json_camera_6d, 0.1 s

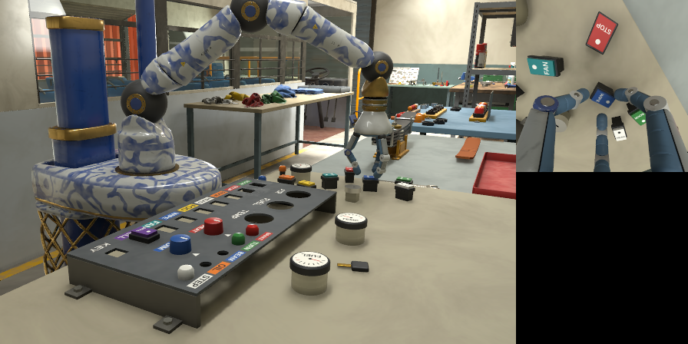R 282 -5 1140, -1 97 23, 99 4 -16, 43, tips 0 -30 147, 25 15 146, -25 15 146. Base. Camera 322, 1 -97 -24
{"arm": {"position": [0.282, -0.005, 1.140], "rotation": [0.164, -0.227, 0.960, 0.986, 0.045, -0.158], "gripper": 0.043, "thumb": [0.000, -0.030, 0.147], "index": [0.025, 0.015, 0.146], "middle": [-0.025, 0.015, 0.146]}, "base": [0.000, 0.000, 0.000]}

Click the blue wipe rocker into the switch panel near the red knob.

{"arm": {"position": [0.281, 0.008, 1.144], "rotation": [0.167, -0.227, 0.960, 0.986, 0.046, -0.161], "gripper": 0.039, "thumb": [0.000, -0.027, 0.147], "index": [0.023, 0.014, 0.146], "middle": [-0.023, 0.014, 0.146]}, "base": [0.000, 0.000, 0.000]}
